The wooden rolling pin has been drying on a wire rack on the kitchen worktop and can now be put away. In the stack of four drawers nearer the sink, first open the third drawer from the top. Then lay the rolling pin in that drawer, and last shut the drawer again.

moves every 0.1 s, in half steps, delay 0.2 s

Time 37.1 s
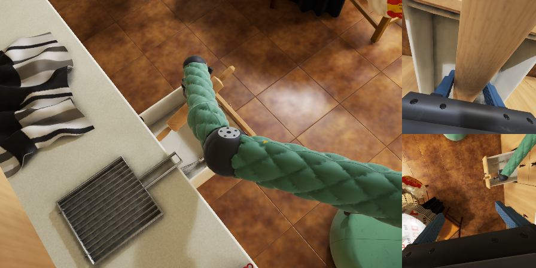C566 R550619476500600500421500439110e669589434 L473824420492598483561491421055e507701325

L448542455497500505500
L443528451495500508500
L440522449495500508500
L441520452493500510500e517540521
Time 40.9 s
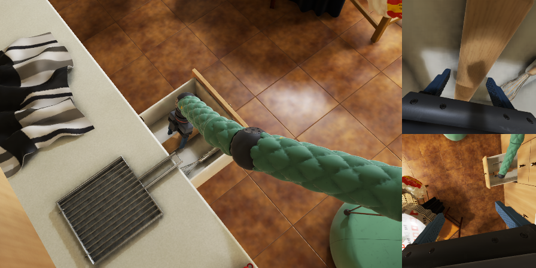C566 R549619476501600500421501439110e669589434 L451862403470589466561490421078e522731339

L552404541498500503500e491444518
L561418546497500505500e501474520
L568432556497500508500e511492526
L572446561496500509500
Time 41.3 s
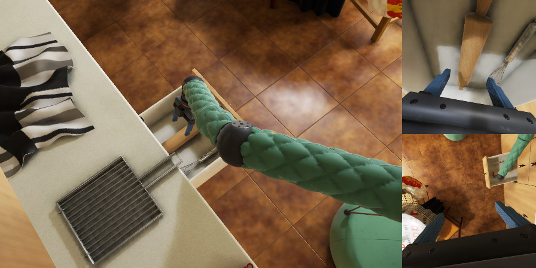C566 R550619476500600500421500439110e669589434 L459842410468588466561491421078e514713336

L580458568494500513500
L580468571493500515500
L580474571493500515500e554512583
L581476569496502514500e554510585
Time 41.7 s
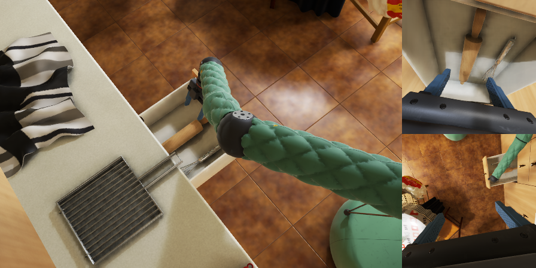C566 R550619476501600500421501439110e669589434 L474831422462585463561493421078e516708341

L580474571496502514500e558518583
L580476571493500515500e568524582
L582488572492500516500e582538591
L578506567492500519500e590562585
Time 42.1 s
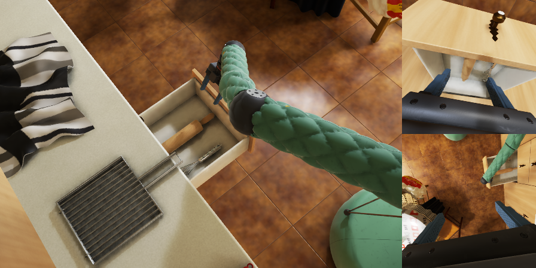C566 R550619476501600500421501439110e669589434 L490827437453579461561497421078e524707355

L565538554490500520500e605596577
L547568538486500522500
L517584511487500520500
L492584490488502518500
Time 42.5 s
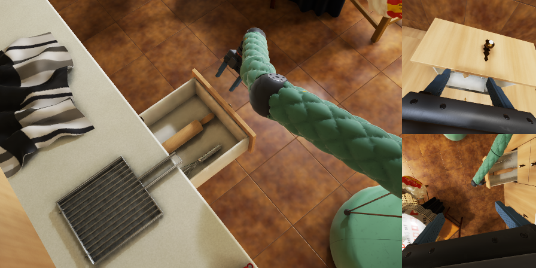C566 R550619476501600500421501439110e668590434 L505828451444571456561499421078e539716371

L466562471492502512500e580602509
R503496495 L462536463496502507500
L461510465
L472502473
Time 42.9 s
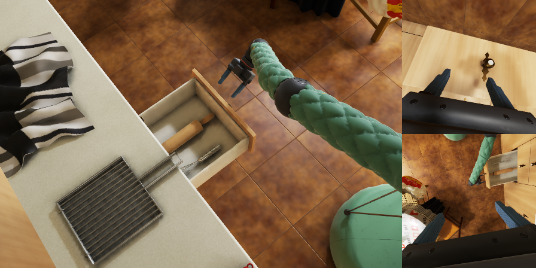C566 R550619476501600500421500439110e668589434 L505845451437560450561499421078e556735377

R503498499 L480498480
L485498486
L490496489
hold
